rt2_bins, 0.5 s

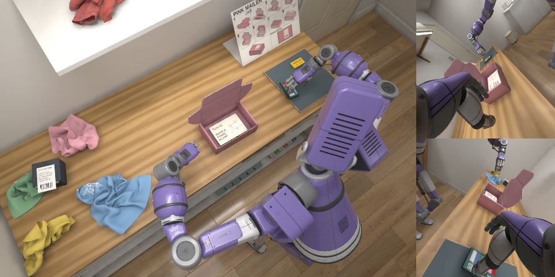R 424 -398 928, 0 0 -100, 26 97 0, 79, tips 15 0 125, 21 94 126, 4 94 125, -13 94 122. L 455 251 997, 27 -14 -95, -5 99 -16, 41, tips 15 -19 124, 21 -75 126, 4 -75 125, -13 -76 121. Base. Camera 75 492 2212, 30 -27 -92, -64 -77 2

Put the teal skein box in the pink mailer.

0 162 112 97 128 128 128 45 128 128 128 128 128 128 128 128 128 128 128 128 128 128 128 128 128 128 146 128 128 128 128 128 128 128 128 128 128 128 128 128 128 128
